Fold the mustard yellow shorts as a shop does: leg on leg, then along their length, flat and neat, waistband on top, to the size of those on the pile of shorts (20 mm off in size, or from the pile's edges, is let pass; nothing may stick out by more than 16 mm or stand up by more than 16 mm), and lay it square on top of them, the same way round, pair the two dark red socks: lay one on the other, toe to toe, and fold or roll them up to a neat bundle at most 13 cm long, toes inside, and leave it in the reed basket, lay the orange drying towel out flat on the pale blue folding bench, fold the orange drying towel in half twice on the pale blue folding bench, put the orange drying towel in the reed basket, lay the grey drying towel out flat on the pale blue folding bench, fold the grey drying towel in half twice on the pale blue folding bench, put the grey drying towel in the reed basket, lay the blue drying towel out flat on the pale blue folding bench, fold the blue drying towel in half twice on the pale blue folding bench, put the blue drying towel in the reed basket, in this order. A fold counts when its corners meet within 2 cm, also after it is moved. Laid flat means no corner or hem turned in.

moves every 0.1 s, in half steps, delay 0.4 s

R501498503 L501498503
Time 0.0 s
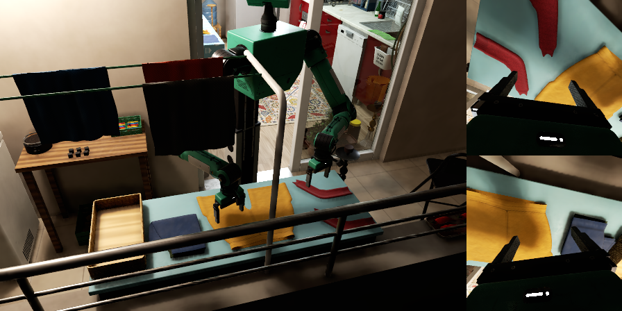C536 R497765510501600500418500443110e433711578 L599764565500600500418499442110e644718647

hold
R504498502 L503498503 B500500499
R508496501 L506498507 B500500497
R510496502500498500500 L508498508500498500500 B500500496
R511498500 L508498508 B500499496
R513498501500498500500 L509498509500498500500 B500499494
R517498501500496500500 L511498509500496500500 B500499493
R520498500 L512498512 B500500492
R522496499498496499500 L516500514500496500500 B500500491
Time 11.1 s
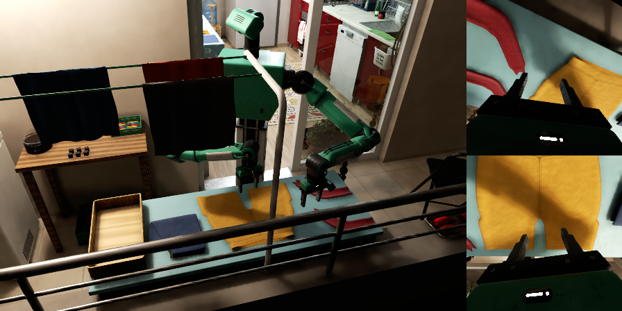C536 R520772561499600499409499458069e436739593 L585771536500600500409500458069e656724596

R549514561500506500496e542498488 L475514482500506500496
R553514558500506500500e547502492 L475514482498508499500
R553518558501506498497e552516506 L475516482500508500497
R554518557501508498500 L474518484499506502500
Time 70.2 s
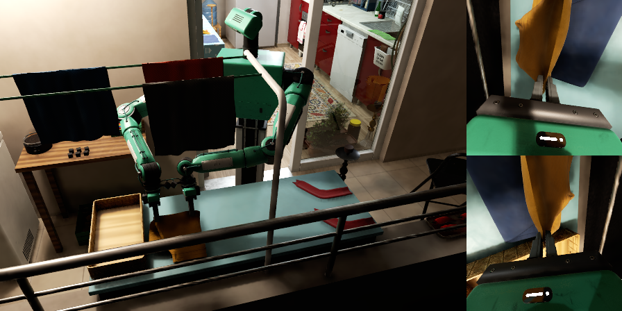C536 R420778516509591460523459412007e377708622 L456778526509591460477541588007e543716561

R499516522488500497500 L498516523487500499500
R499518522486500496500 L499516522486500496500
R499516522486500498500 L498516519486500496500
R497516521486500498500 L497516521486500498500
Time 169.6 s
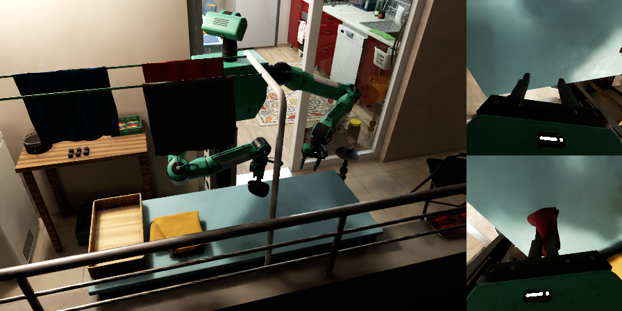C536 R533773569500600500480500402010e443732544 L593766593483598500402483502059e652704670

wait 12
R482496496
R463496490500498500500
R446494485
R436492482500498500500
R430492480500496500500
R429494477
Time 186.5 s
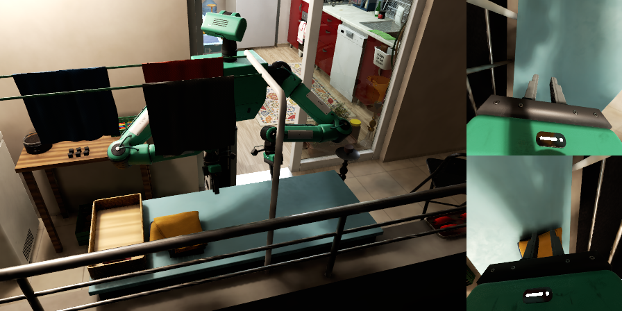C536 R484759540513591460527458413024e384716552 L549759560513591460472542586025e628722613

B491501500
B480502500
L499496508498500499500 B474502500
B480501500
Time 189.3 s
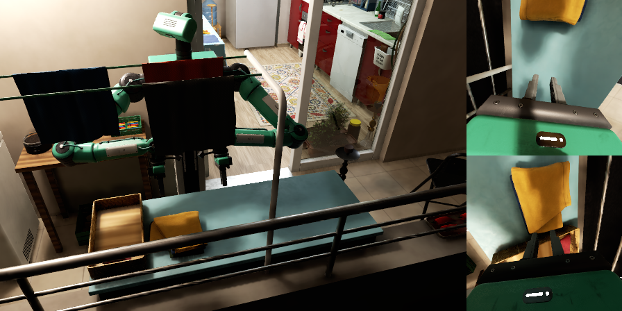C536 R425759538510591459521458412024e327716557 L491759554510591459478542588025e574723601

R516494470465500491500 L514494469465500491500
R515492472465500491500 L513494471465500491500
R511490474465500491500 L513492475465500491500
R510492478465498491500 L512492479465500491500
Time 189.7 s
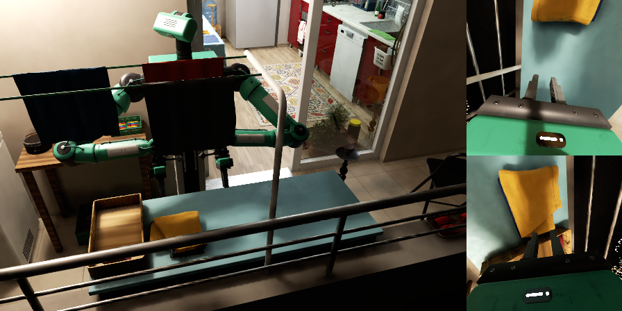C536 R427759533513583446519444419024e327717558 L493759549513583446480555581025e575722602

R505490483465500491500 L506492485465500491500
R505490489465500491500 L503490488465502491500
R504488491465500491500 L501488492464502493500e499508506
R503488493465500491500e500512511 L502488495464500493500e497508503
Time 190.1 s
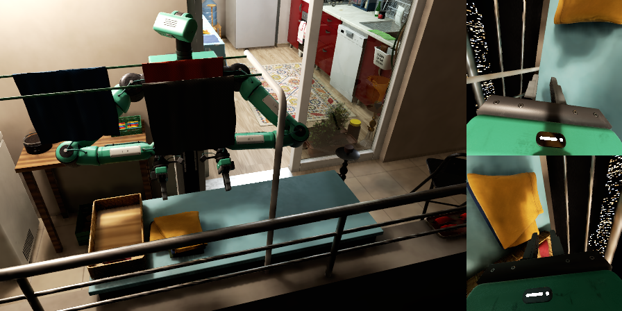C536 R430758527518565426515424437024e327721560 L496758542518565426485576563025e576724604

R502486495465500491500 L502486495465500491500
R502482496465500491500 L502482496465500491500
R502480496464500493500 L502480496465500491500
R502478496465500491500 L501480498466500492500
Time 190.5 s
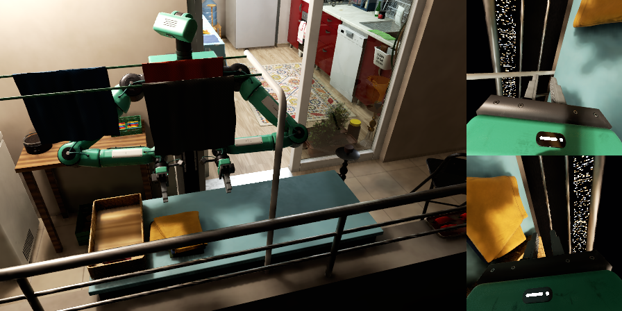C536 R431756524521542412510409459024e326725564 L497756540521541411490591540025e576726606

R501478498465500491500 L503478499466500492500
R501476498465500491500 L501476498465500491500e492504494
R501474498465500491500 L500476500465500491500e490502489
R500476500465500491500e511508496 L499476502465500491500e489504491
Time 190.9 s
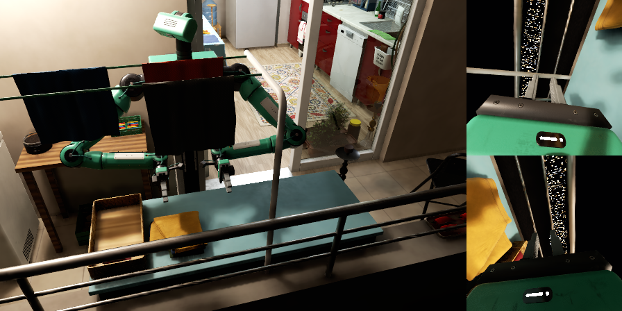C536 R431752522523516404504401485024e327728567 L497752538523515404496599515025e575728607

R499476506465500491500 L500476504464500493500
R499472508465500491500 L500474509464500493500e490516507
R498472514464500493500 L497470516465500491500e492524518
R497468521464500493500 L495470522466500492500e492528523
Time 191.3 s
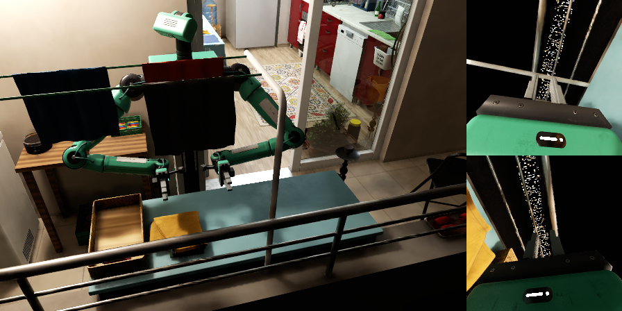C536 R431747522523488403497401512024e328731568 L497747538523488403503599488025e573730606

R495466526465500491500 L493468525465500491500e492526523
R492466527465500491500 L492466527465500491500e492526523
R491468529466500492500 L493468530465500491500e492524523
R493468530466500492500 L492468532465500491500e492522523
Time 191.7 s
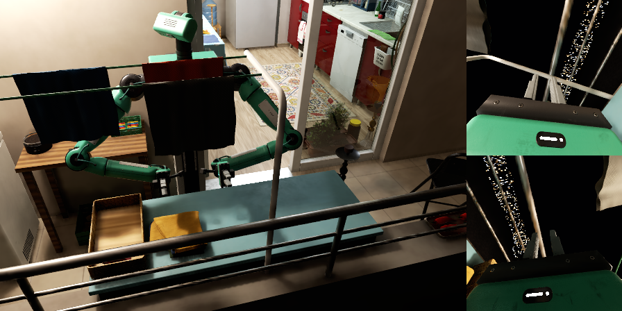C536 R431741524522458412491409541024e330734568 L497741540521459412509591460025e571735609

R494468532465500491500 L492470534465500491500e491520520
R492472532465500491500 L492474532466500492500e489520519
R492474532465500491500e510512502 L492474532466500492500e490520517
R492474532465500491500e507520514 L494476534465500491500e489518515
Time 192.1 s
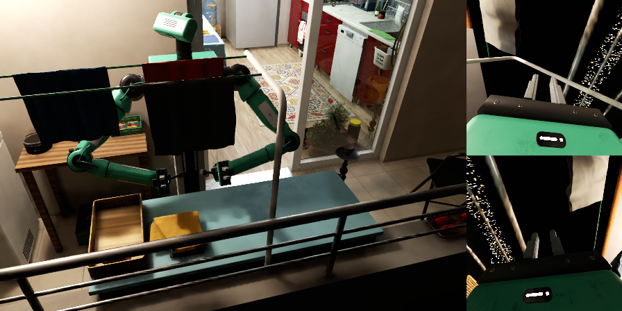C536 R429734531518435426485424563024e332735568 L495734546518435426515576437025e569740615

R493476536465500491500e504522519 L493476536465500491500e490516513
R491476540465500491500e505520518 L491474540465500491500e491510505
R490476542465500491500e505518518 L490478542464500493500e492510503
R490478542465500491500e505518518 L490480542464500493500e490510507
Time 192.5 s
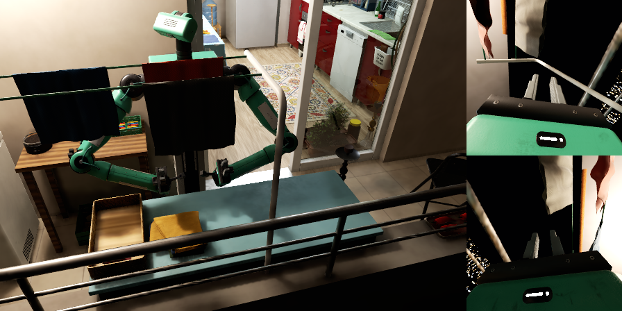C536 R428729536514419443481442579024e334736568 L493729552514419443519559421025e567743618

R489482543465500491500 L490482542465500491500e493504501
R490486542466500492500 L490484542466500492500e498498490
R492490532475500493500 L492490532475500493500
R496492520485500495500 L495494522485500495500
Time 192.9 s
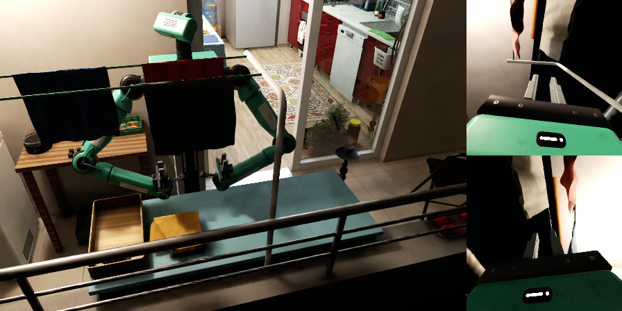C536 R426724545508406467478466591024e335741572 L492724561508406467522534409025e565746620

R497496512 L499496513492500499500
R499498506
hold
hold
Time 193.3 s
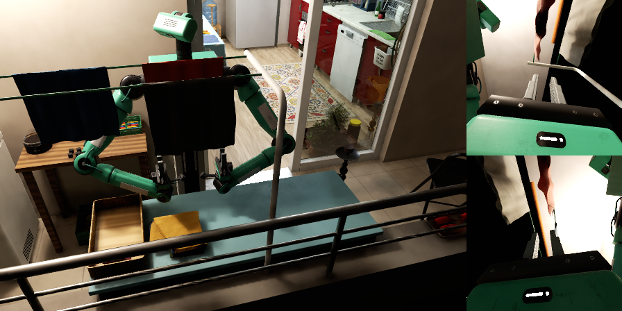C536 R424722552503401488477487596024e336742572 L490722568503401488523513404025e565747619

hold
hold
R501494503 L499494502
R501482503e503484499 L499482502e499484497
R499466502e503466499 L501466503e498466499
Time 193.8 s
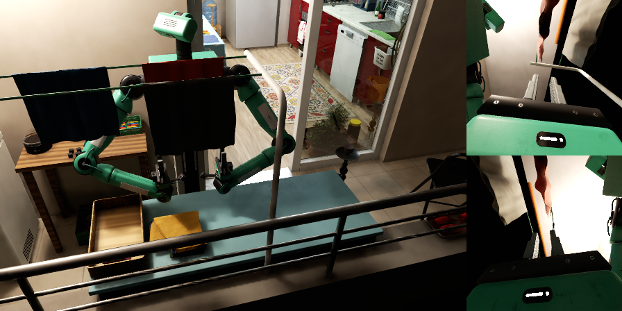C536 R424721553502401489477489597024e336742572 L490722569503401490523510403025e565746619

R498454504e501456498 L501454503e500456500
R500448504e498456499 L500448504e503456499
R501452503e501458498 L499452502e501458498
R499456502e501460498 L499458502e499458497
R499460502e503460499 L499462502e499460497
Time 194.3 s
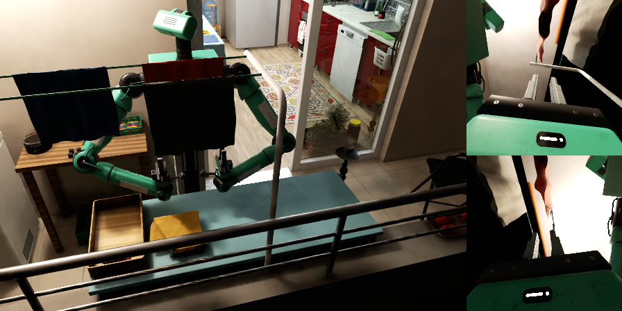C536 R424717553502401489477489597024e336738572 L490718569503401490523510403025e565743619

R501460503e503460499 L501460503e500460500
R501466503e504462500 L501464503e497462501
R500478504e506472501 L501478503e496470500
Re504488502
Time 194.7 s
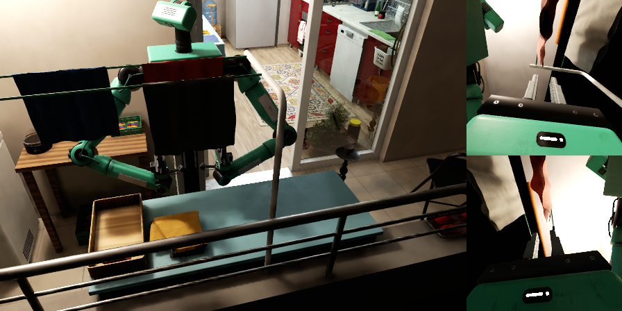C536 R424707553502401489477489597024e336729572 L490707569503401490523510403025e565733619

hold
R500498500
hold
hold
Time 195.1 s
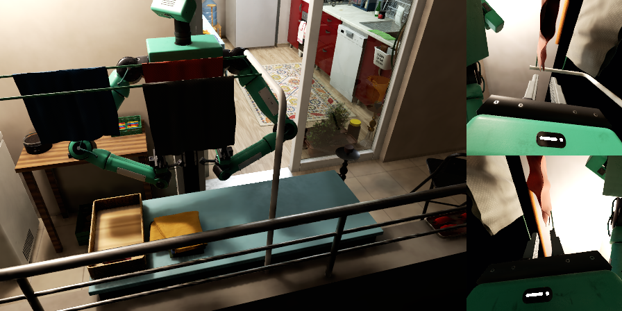C536 R424700553502401489477489597024e336720572 L490700569503401490523510403025e564725619

R501490507 L498488505502500501500
R501482512504500502500 L496480509504500502500
R504472515505500502500 L497472512508500501500
R505468518507500503500 L496468514508500501500
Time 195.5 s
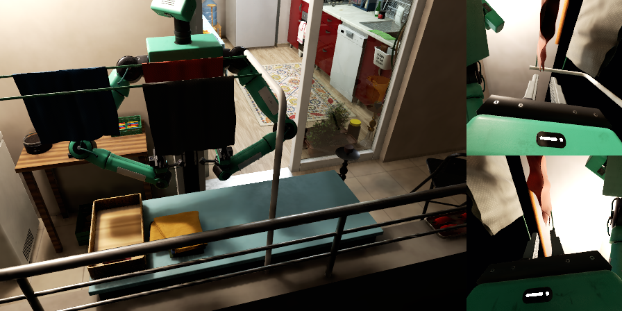C536 R424700553502401489477489597024e336721572 L490701569503401490523510403025e564725619

R505464518508500501500 L496464514508500501500
R505466518508500501500 L497466512508500501500
R505474513505500502500 L496474509506500501500
R502484510 L497484507504500502500
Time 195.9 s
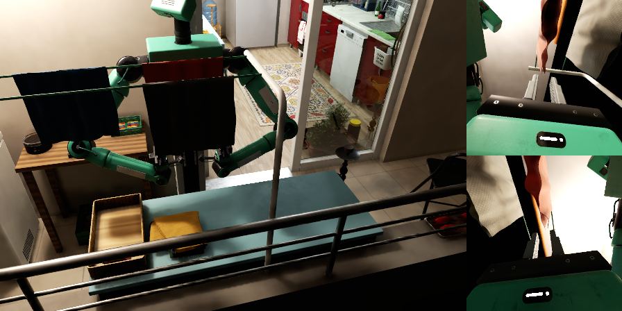C536 R424697554503401487477486596024e335720572 L489697570504401486523514404025e566725620

hold
hold
hold
R501498503
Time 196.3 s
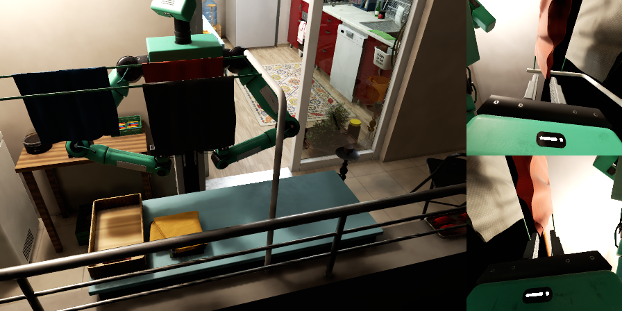C536 R425690558505402481477481595024e333719574 L488690572505402481523520405025e568724622

hold
R501494503502498501500 L498494504
R501492503 L498490504
R501488503503500499500 L499488502501500498500
R501486503 L501488503
R502484501 L502486501
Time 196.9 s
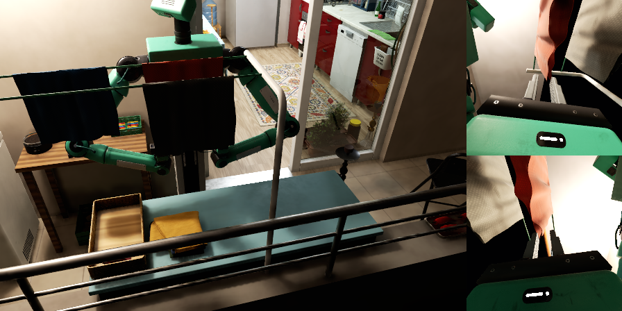C536 R425689558505402481477480595024e332719574 L488689572505402480523521405025e568724622

R501484498 L502484501
R500484500 L500484500e504492491
R500484500 L500486500e502492490
R500484500 L500486500
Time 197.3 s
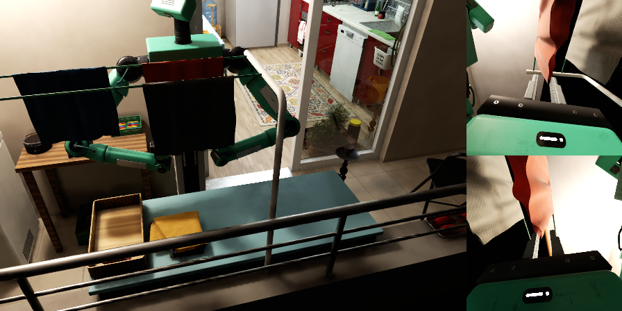C536 R426687558505402479477479595024e332719574 L488687572504402480523521405025e568723622

R502486501 L502484501
R501486503 L502484501
R499486502 L501484503
R499488502 L499488502
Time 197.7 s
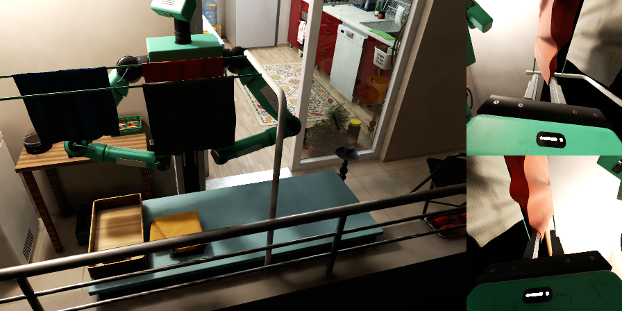C536 R426684557505402479477479595024e332718573 L488684572504402480523521405025e569722621

R501492503 L499494502
L499496502
hold
hold
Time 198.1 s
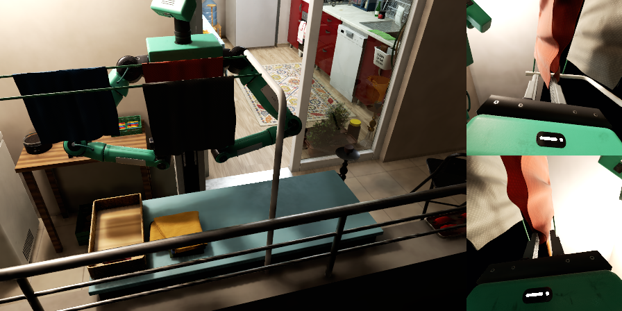C536 R426681557505402479477479595024e331717572 L488681571504402480523521405025e570721620

hold
hold
hold
R498500504
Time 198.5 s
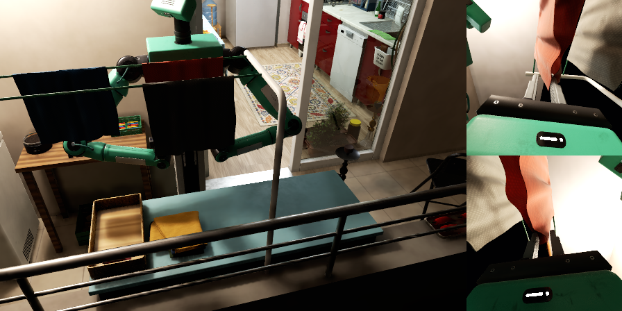C536 R426680557505402479477479595024e331717572 L488680571504402480523521405025e570721620

hold
hold
hold
hold
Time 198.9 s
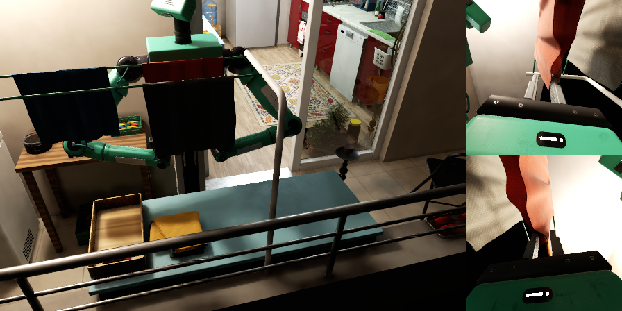C536 R426681557505402479477479595024e331717572 L488680571504402480523521405025e570721620

R499498502500500500475 L501498503500500500475
hold
hold
hold
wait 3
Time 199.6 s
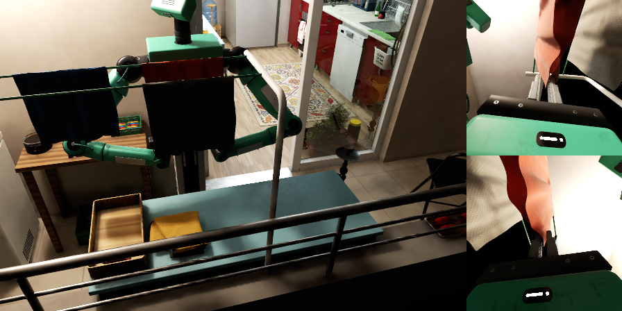C536 R426681557505402479477479595002e331717572 L488680571504402480523521405004e570721620

hold
hold
hold
hold
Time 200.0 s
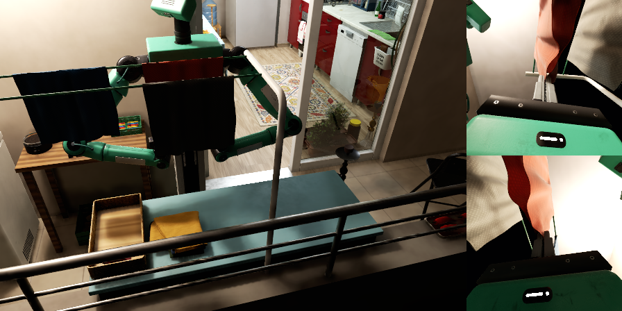C536 R426681557505402479477479595002e331717572 L488680571504402480523521405002e570721620

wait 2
R500504504502500501500 L499506506502500501500
R497512507504500502500 L500514509504500502500
R496520509505500502500 L501520512505500502500
R495524511508500501500e497504507 L501524512507500503500
R495526511510502502500 L500526511511500505500
R496526509514502504500 L500526511514500504500
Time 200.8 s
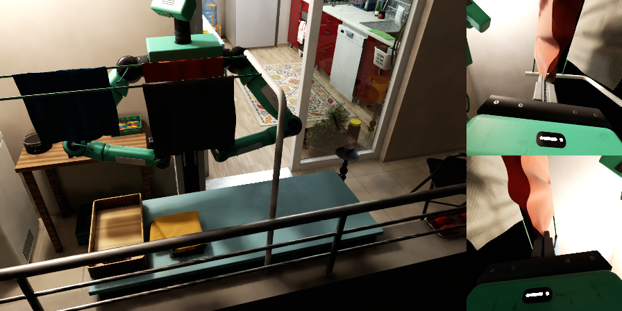C536 R426681557505403478477478595002e331717572 L488681572505402478523522405002e570721621

R495526511515500505500 L499526513515500505500
R495524511518500504500 L500526515518500504500
R497526512518500504500 L500526515520500504500e500508520
R498526510517500505500 L499524513517500505500
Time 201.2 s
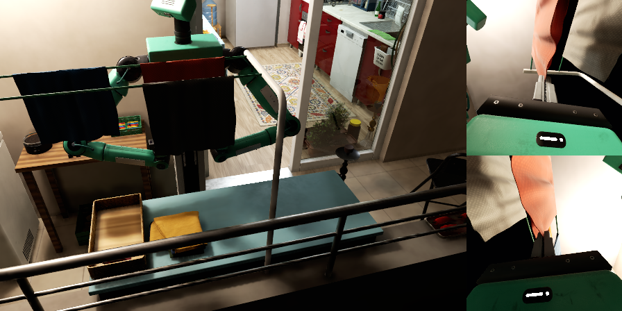C536 R425687559507404471478471593002e330718575 L488687573507404472522529407002e569724624

R499518508512500503500 L498518510512500503500
R498510505508500501500 L499510506506500501500
L500504504504500502500
hold
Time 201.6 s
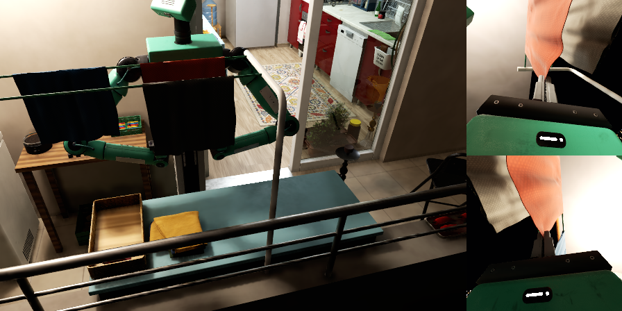C536 R424693561510409459479458588002e328720579 L488693576510409459521542412002e569726629

L501500503500500500500
hold
hold
hold
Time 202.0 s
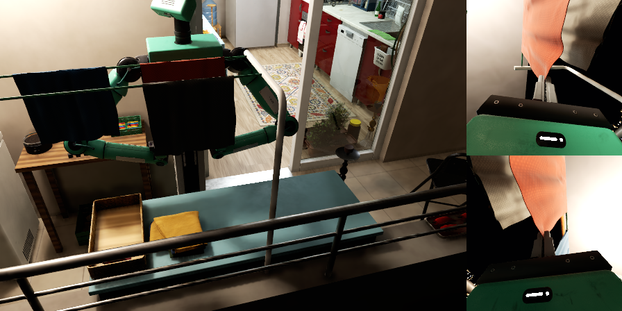C536 R423696561511412454479453586002e327720582 L488695577512412454520547414002e568728632

hold
L499498502
hold
hold
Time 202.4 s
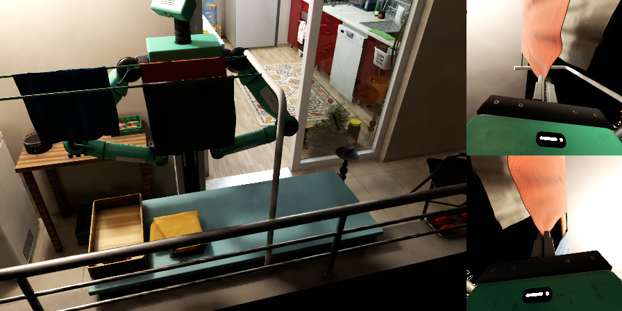C536 R423695561511412454479453586002e327720582 L488695577511412455520547414002e568728632

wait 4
R499508506506500501500 L500506504506500501500
R499518508512500503500 L500516509512500503500
R495526511517500505500 L501526513520500504500
R495530511524500506500 L501532513524500506500
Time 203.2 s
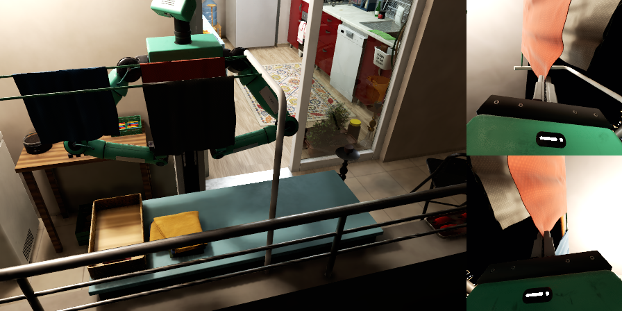C536 R423695561511412454479453586002e327720582 L488695577511412455520547414002e568728632

R495532511525500507500 L499534513525500507500
R497534512525500507500e491502516 L500534511525500507500
R498534510525500507500 L500534511526500505500
R499534508525500507500 L500534509526500505500
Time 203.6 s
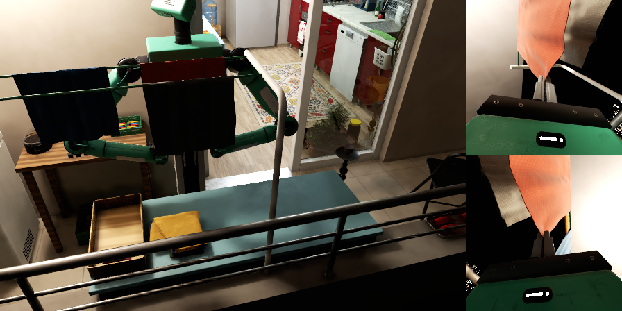C536 R423699562513416447480446582002e326721584 L488699578513416447520555418002e568729635

R498532510525500507500 L500532511524500506500
R497530512526500505500 L498530510524500506500e496504518
R498528510526500505500 L498528510525500507500e497504516
R499528508525500507500 L499528508525500507500
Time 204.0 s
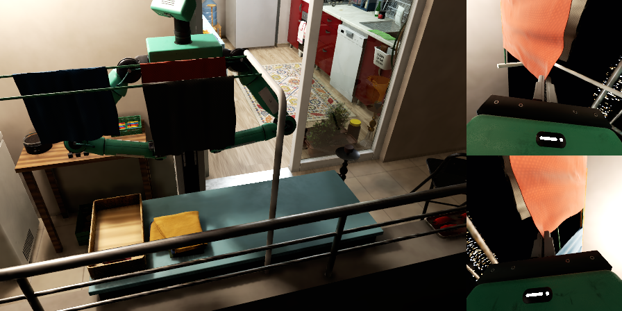C536 R422707564517428432484430570002e324722589 L488707580516429432517570431002e568731642

R499526508525500507500 L499528508526500505500
R498526510525500507500 L498526510526500505500
R498526510524500506500 L498526510525500507500
R498526510524500506500 L499526508525500507500
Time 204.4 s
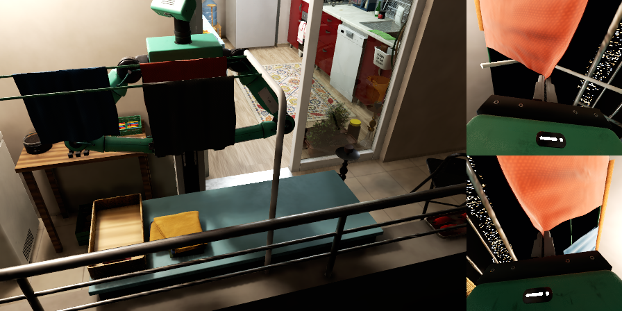C536 R421714566519444419487417554002e322722593 L488714582519444420513583445002e567732647

R499526508525500507500 L499526506525500507500
R499526506525500507500 L501526507525500507500
R499526506526500505500e497498503 L500528509525500507500e498502510
R499528506526500505500 L499528508525500507500e497502507
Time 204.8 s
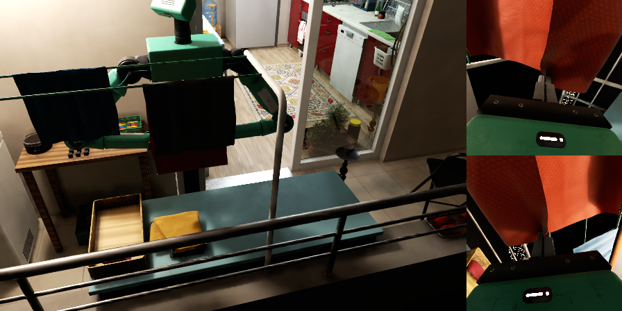C536 R421720568522461410491408538002e320722597 L487720583521462410509592463002e566733652

R499532506525500507500 L498530505524500506500e496502509
R499532506525500507500 L499532506524500504500e495502511
R499532508525500507500 L499532506526500505500e498502510
R499532508525500507500 L499534506525500507500e496502509
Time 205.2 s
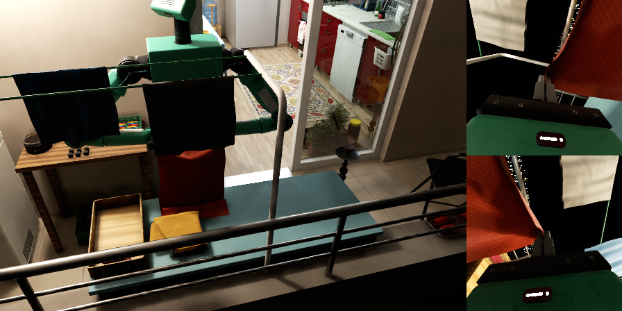C536 R421726569523481405495402519002e319722599 L487726585523481405504598481002e566734656

R499532506525500507500 L500534504525500507500e497500507
R500532504524500506500 L500530504524500506500
R499522502518500504500 L500522504518500504500
R499512502512500503500 L500514504512500503500
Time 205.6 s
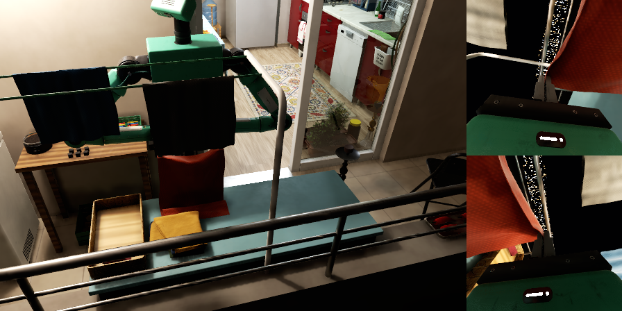C536 R421734570523501403500400499002e318722601 L487733585523500403500600500002e565734658

R501506503 L499506502
L499500502502500501500
L501498503
hold
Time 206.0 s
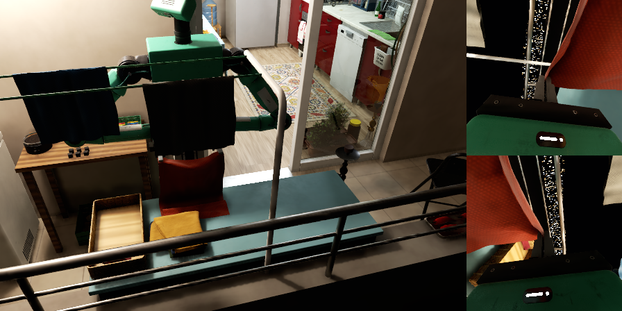C536 R420740570523518404504402482002e318721601 L487740586523518404496598517002e565734659

hold
hold
hold
hold
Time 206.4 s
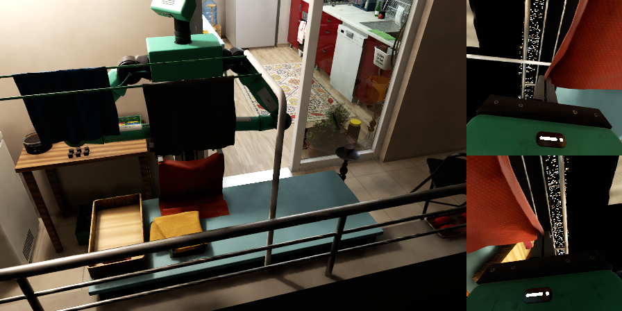C536 R421741570523520405505402480002e318722601 L487741586523521405495598520002e565734660

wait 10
R502484496495500498500 L502486496495498498500
R504468486488500497500 L504470486488498497500
R505454478482500496500 L507454479482500496500
R507442475478498495500 L508442477478500495500e507494475
R510438474476498494500 L508438477476500494500e507494470
R509438475475500493500 L508438477475500493500
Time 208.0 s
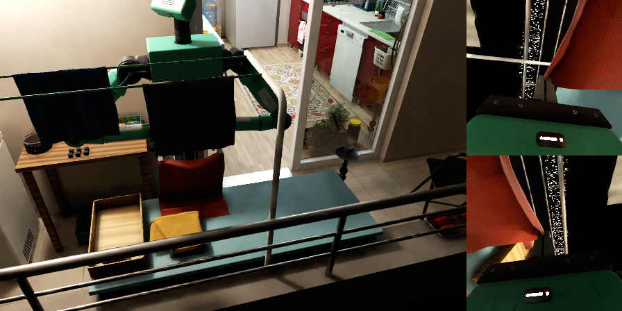C536 R421740570523518404504402482002e318722601 L487740586523519405496598518002e564735659

R510436478475500493500e509498475 L508436477475498493500
R509434480475500493500 L509436480475498493500
R509434480475500493500 L508436482474500495500
R508436482475500493500 L508434482474500495500e509490469
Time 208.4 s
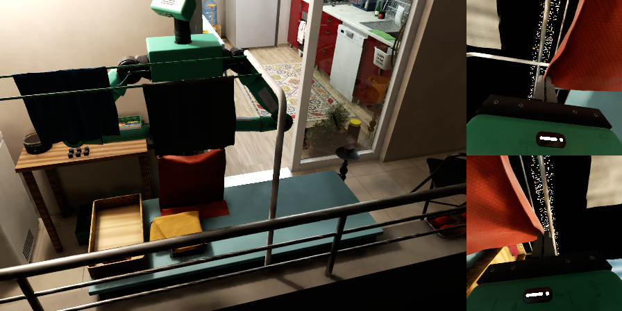C536 R422728564524503403501400497002e318720598 L488728580524503403499600503002e566734654

R507434484476498494500 L507432484476500494500e510490467
R507434484476498494500 L506434485476500494500e509488471
R508434486476500494500 L508436486476500494500e510488472
R509432489476500494500 L509434489476500494500e512486473
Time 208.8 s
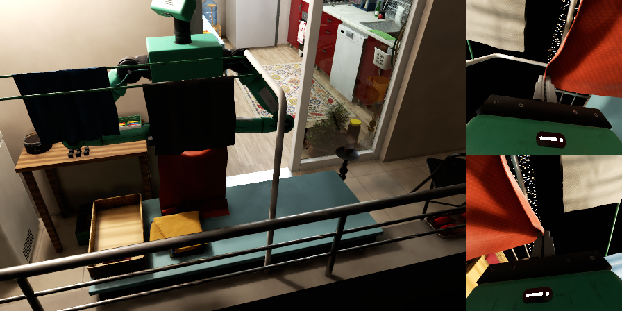C536 R424714558524484404496401516002e320720593 L490715575524484404504599484002e567733649

R509434491476500494500 L509434489476500494500e512484473
R509434491476500494500 L509432489476500494500e511482470
R509434489476500494500 L509434491476500494500e514482469
R509434491476500494500 L509434491476500494500e514480469
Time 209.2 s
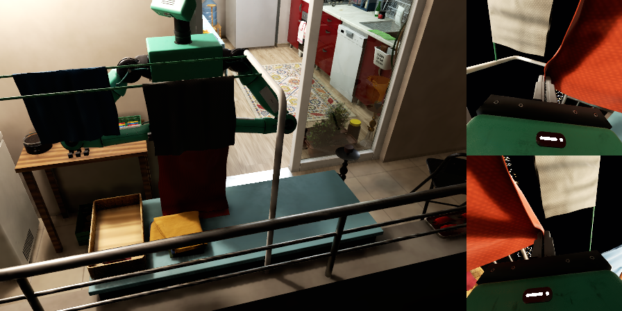C536 R426700554523466409492406533002e321719588 L492700571523466409508594467002e569730643

R509436491481500494500 L509436491481500494500e513480471
R510436491485500495500 L510436491485500495500e512480473
R512436492486500496500 L512436492486500496500e511480474
R512436492488500497500 L512436492488500497500e511478474
